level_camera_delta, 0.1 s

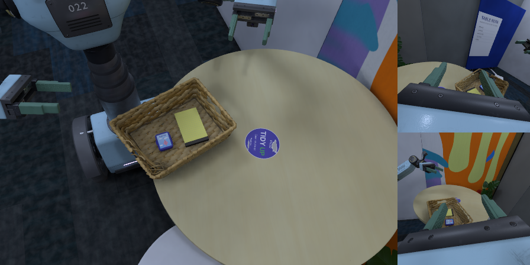R -311 535 395, 99 10 3, 7 -40 -91, 80. L 119 572 609, -25 9 -96, -97 5 25, 77. Camera 859, -1 87 49, 100 2 0

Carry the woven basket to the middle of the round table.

R507527514499496510466 L507523483510489505469
